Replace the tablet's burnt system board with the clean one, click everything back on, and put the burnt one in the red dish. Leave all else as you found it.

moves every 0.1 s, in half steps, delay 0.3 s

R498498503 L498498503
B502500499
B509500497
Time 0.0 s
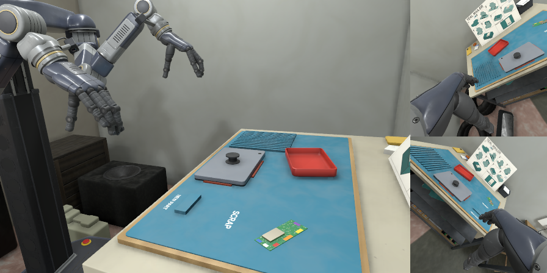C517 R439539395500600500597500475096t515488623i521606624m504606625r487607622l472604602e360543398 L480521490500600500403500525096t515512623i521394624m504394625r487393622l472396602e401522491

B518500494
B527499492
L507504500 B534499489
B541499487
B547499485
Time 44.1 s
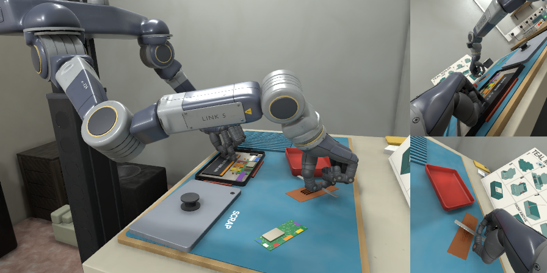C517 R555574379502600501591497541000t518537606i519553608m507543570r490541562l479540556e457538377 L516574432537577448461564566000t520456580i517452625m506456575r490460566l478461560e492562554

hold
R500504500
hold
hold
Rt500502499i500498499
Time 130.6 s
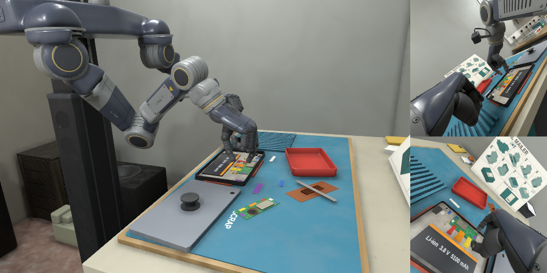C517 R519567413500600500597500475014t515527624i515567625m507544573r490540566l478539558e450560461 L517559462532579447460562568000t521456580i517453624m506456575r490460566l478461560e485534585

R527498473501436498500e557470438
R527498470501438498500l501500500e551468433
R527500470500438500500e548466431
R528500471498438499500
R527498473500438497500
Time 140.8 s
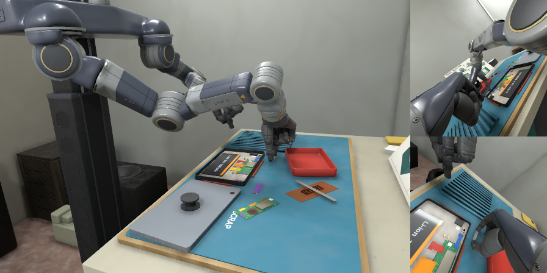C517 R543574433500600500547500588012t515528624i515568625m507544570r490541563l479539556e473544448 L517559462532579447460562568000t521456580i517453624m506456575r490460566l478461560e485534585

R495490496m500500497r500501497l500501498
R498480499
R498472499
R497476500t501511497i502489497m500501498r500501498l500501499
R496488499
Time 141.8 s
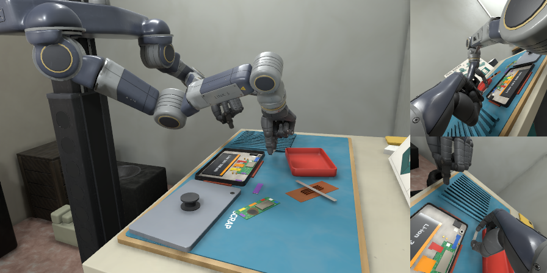C517 R542569433500600500547500588013t515528624i516567626m507545563r490542556l478542551e474542448 L517559462532579447460562568000t521456580i517453624m506456575r490460566l478461560e485534585

R455484504500494500500
R439496506500492500500e479520519
R446508503500492500500e479518519
R460516501e485506524
R478522499502498501500e492500519
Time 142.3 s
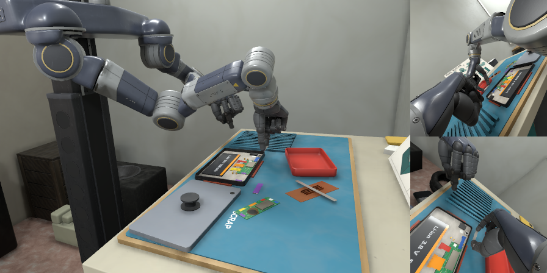C517 R536566434500600500545500590013t515528624i516567626m507545563r490543556l478542551e473543450 L517559462532579447460562568000t521456580i517453624m506456575r490460566l478461560e485534585

R493524500e494504505
R498522499e496508499
R497516500
R497512500
R497512500
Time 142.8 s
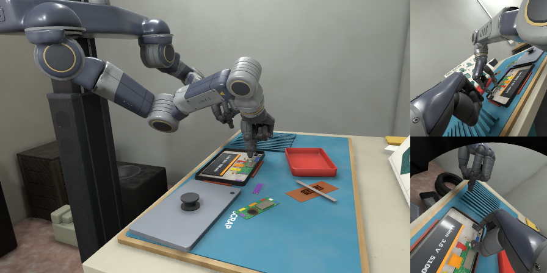C517 R529571434500600500542500591013t515528624i516567626m507545563r490543556l478542551e469546455 L517559462532579447460562568000t521456580i517453624m506456575r490460566l478461560e485534585

hold
R498512499
hold
hold
R498506499t501511498i500491498m500500501r499500501
R498500499t501503499i500498499m500499505r499500503l500500501
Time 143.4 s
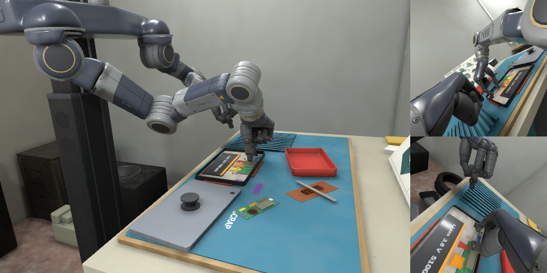C517 R529573434500600500542500591014t515527624i516566625m507545563r490543556l478542551e468547454 L517559462532579447460562568000t521456580i517453624m506456575r490460566l478461560e485534585

Rt500495500i499506500m499501507r500498508l501498505
R498498499t500492500i499509500m499499509r500498505l501498507
R497486500t500490500i499510501m500499507r500499503
R498476499i499510501m500499504r500500502l500499504
R498474486t500498500l500500502e516472504
R495478469i501500500r500500502l500500501e530442517
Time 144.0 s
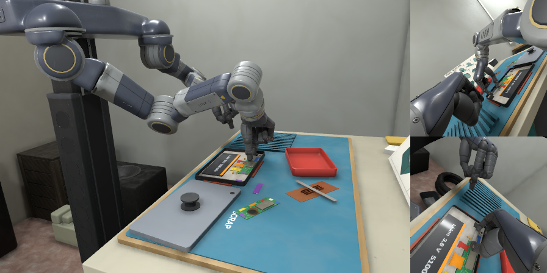C517 R529573434499600500542500591018t515524624i516568624m506544570r490541562l479540556e468547454 L518559462532579447459561568000t521456580i517453624m506456575r490460566l478461560e485534585

R493486445i500498500r500500502e537434507
R491496427e540440482
R490498411e543446462
R490498404498498499500e540452448
R491498403e534462436
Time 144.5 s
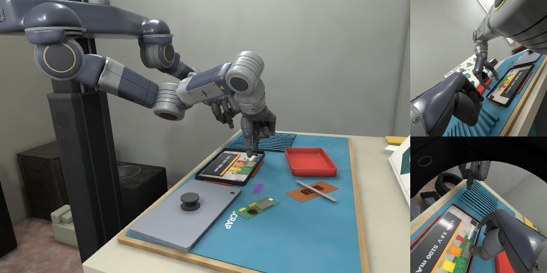C517 R528568428500600500542500591027t515518624i515577625m506543574r490540565l478539560e474537456 L517559462532579447460562568000t521456580i517453624m506456575r490460566l478461560e485534585

R492498405e527472428
R489498416e520480431
R492502430500500500500e513484441
R494510454e506496457
R495518476
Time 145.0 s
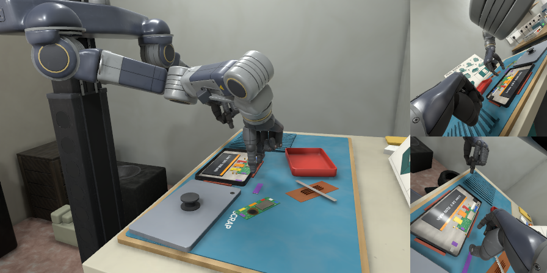C517 R526567402500600500541500591027t515518624i515576625m506543574r490540566l478539560e484525441 L517559462532579447460562568000t521456580i517453624m506456575r490460566l478461560e485534585

R497514490
hold
hold
hold
R496508502
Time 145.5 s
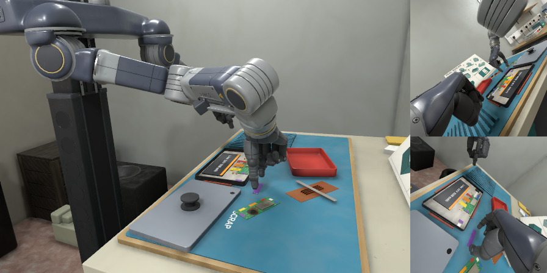C517 R525570390500600500541500591027t515518624i515576625m506543574r490540566l478539560e485524431 L517559462532579447460562568000t521456580i517453624m506456575r490460566l478461560e485534585

R495516504
R495516504
R497514500
hold
hold
hold
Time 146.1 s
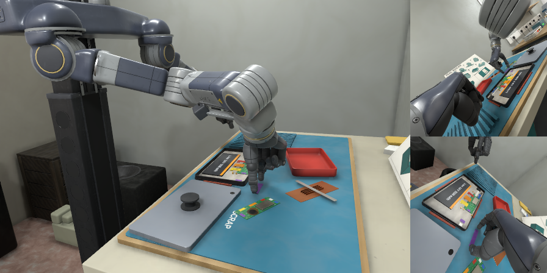C517 R525573391500600500541500591027t515518624i515576625m506543574r490540566l478539560e485526432 L517559462532579447460561568000t521456580i517453624m506456575r490460566l478461560e485534585

Rt500504500i500496500
Rt500505500i500495500
hold
Rt500505500i500494500
Rt500502499i501496499
Rt500507499i501491499m500500499r500500499l501500499
